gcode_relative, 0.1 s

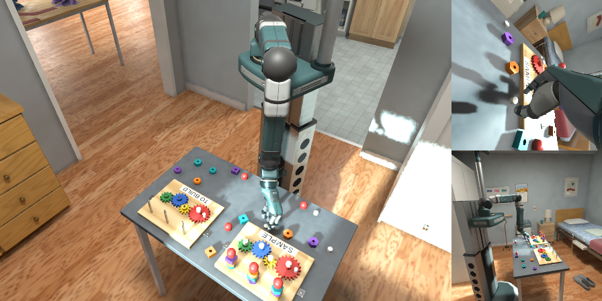R 346 375 40, 27 -8 -96, 28 96 -1, 20, tips 15 22 125, 16 72 126, 6 43 74. Base. Camera 852 863 1020, -42 -61 -67, -82 57 -2

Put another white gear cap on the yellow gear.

G91 G1 X0.0 Y0.4 Z-7.0 A0.0 B0.0 C0.0 S14.0
M100 (thumb) 0.0 2.0 0.0
M100 (index) 0.1 -4.2 0.0
